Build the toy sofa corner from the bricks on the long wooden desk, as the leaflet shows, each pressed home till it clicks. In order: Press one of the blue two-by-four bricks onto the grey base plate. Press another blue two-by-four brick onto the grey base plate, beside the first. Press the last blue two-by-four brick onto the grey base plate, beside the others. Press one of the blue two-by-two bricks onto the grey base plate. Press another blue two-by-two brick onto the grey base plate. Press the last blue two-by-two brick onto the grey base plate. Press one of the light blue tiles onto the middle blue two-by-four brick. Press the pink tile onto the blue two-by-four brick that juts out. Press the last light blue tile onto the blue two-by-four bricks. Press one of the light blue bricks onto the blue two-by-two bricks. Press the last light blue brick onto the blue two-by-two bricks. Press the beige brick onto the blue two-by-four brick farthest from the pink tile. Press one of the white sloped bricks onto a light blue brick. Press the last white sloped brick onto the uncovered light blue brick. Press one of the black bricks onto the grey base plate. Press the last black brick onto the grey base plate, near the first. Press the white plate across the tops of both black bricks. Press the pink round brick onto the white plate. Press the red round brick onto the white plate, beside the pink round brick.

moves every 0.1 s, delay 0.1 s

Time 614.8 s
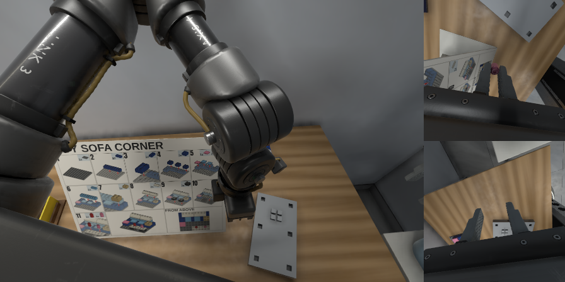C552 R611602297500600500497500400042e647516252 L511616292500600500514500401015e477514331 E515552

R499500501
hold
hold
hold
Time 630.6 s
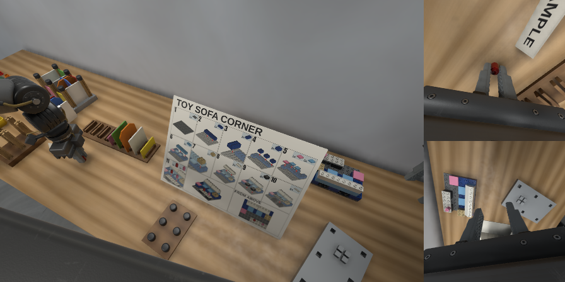C552 R611601297500600500497500400042e648516252 L382655351500600500494500600015e360552304 E515552

L532458491500513500500
L546459488500519500500
L553464486499522500500e511484514
L557469485499524500500
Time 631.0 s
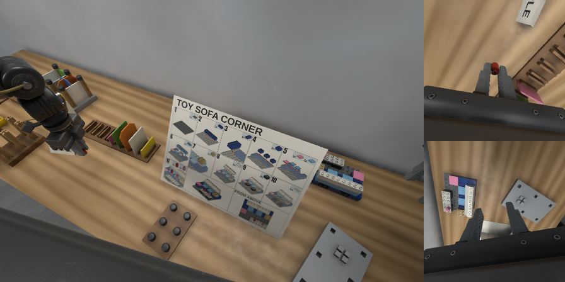C552 R611601297500600500497500400042e648516252 L393640348500600501509499600015e359548303 E515552

L559471485499524500500
L560472483499525500500e527477530
L560473483499525500500e534470533
L560473484500525500500e540464533
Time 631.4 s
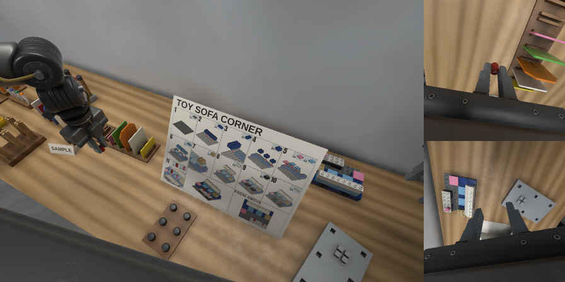C552 R611601297500600500497500400042e648516252 L416628342499600500542500591015e367540313 E515552

L560473484499525500500e544466532
L560472484499525499500e548468529
L560473483499525499500e552472527
L560474482499525499500e555472524
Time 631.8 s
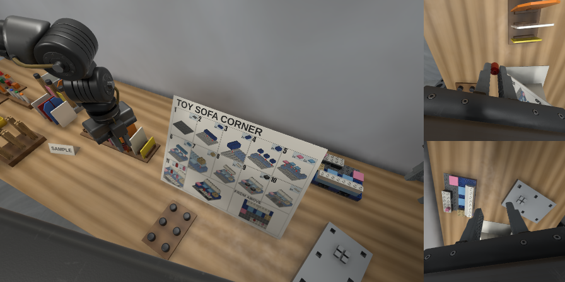C552 R611601297500600500497500400042e648516252 L439617336499600500570500571015e384527325 E515552

L560476481499525500500e558473521
L559480479500525500500e561476517
L559483476500526500500e563479514
L559488472500527499500e566483511
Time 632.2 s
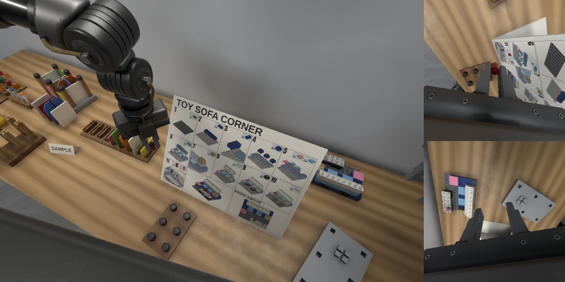C552 R611601297500600500497500400042e648516252 L463607329499600500590501543015e407516334 E515552

L557495469499527499500e566490508
L553503464499527499500e569496504
L550510461500527500500
L546516458500526500500
